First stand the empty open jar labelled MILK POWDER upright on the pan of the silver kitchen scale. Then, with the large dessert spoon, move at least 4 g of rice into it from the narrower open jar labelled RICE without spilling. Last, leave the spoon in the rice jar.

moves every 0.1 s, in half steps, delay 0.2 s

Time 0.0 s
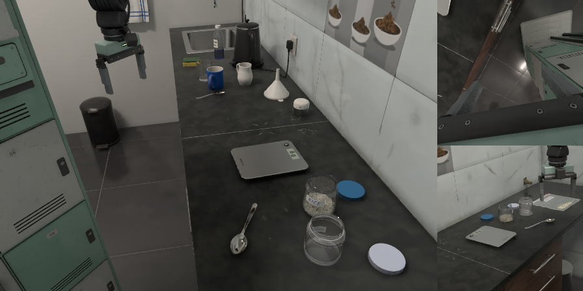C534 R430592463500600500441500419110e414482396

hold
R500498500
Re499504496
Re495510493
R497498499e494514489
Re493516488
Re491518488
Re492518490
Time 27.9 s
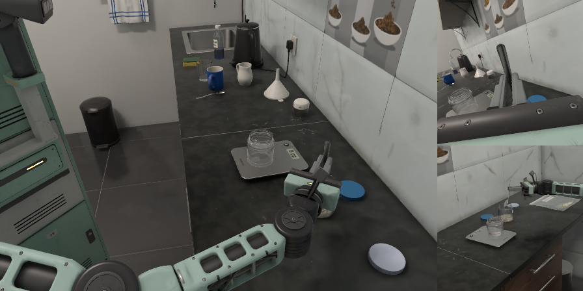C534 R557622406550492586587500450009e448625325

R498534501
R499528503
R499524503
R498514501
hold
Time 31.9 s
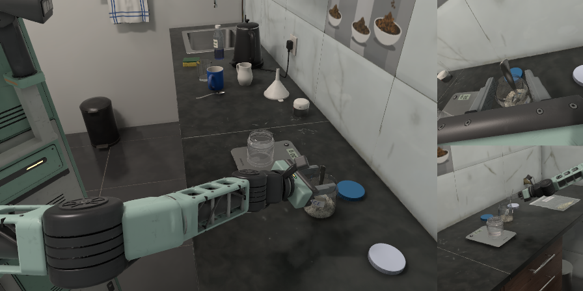C534 R559634404586533538534516408055e449581329

R500492496503556484500
R499490498504556475500
R499492498503554473500
R497492499502554471500
R497490497502554471500
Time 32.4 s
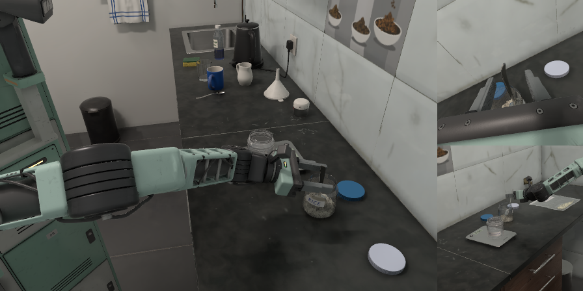C534 R559631401597522496492517402055e450579344

R496492500503550473500
R494494500502544478500
R494498500503534484500
R494498500501518491500
hold
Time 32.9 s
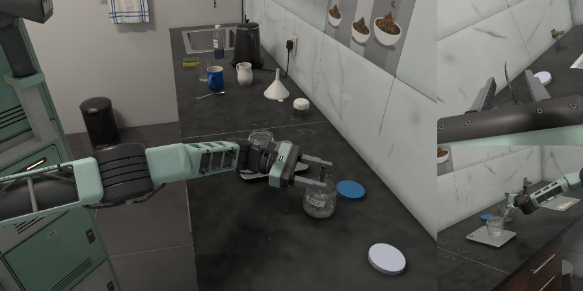C534 R559629400589502455456526414055e449596369

hold
R498500501
hold
hold
hold
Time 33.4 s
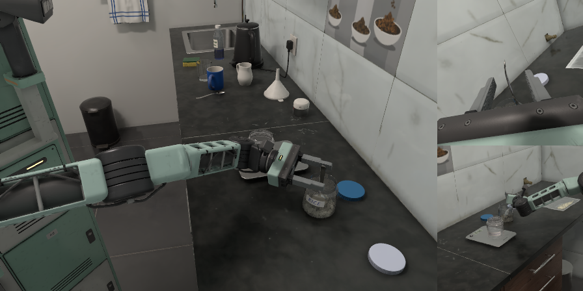C534 R558629399587500451453527416055e447601375

hold
R498498501
hold
hold
hold
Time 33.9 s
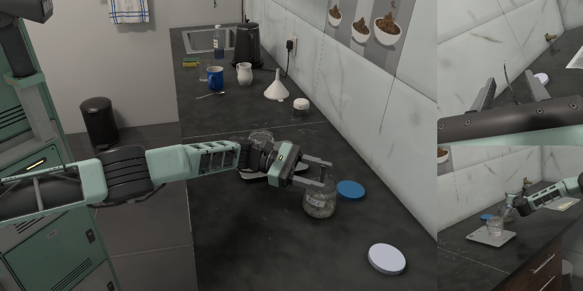C534 R558629399587500451453527416055e447601375

hold
hold
hold
hold
hold
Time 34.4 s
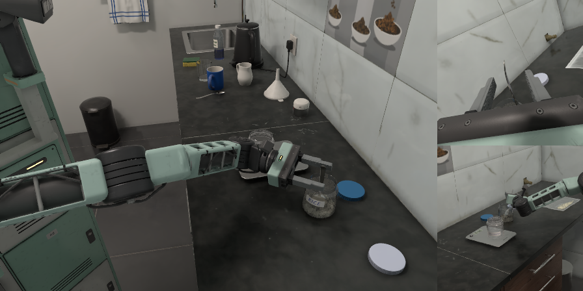C534 R558629399587500451453527416055e447602375

R498498501500500500460
R498498501500500500460
R498498501500500500460
hold
hold
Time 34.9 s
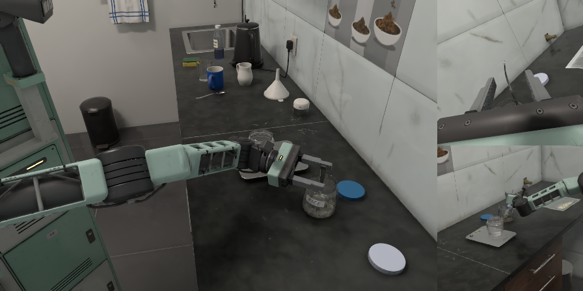C534 R559629400587500451453527416055e447602375

R498498501500500500472
hold
hold
hold
hold
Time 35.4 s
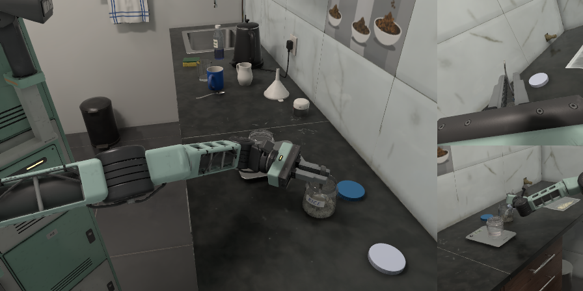C534 R559629400587500451452527416002e447602375

hold
R498496501
hold
hold
hold
